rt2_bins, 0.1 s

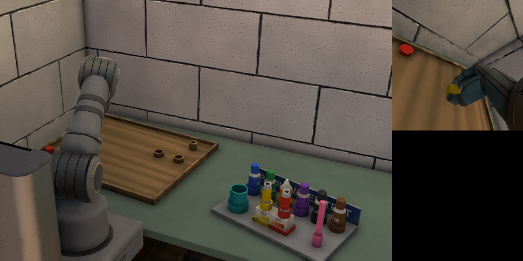R 562 308 921, 0 0 -100, 62 79 0, 20, tips 13 20 105, 20 54 105, 5 53 106. Base. Camera -744 -634 1692, 82 36 -44, 41 -91 2

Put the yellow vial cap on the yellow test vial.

0 124 110 133 127 129 125 238 128 128 128 128 128 128 128 128 128 128 128 128
